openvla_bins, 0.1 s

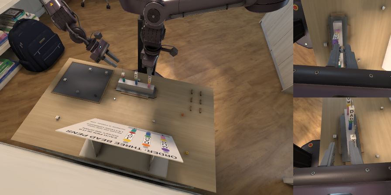R -164 -186 745, 71 49 50, -22 84 -50, 28. L 17 -126 673, -5 50 86, -34 80 -49, 11. Base. Camera 786, 5 -50 -86

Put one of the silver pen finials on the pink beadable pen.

128 128 128 128 128 128 65 127 126 132 128 124 123 0 128 128 128
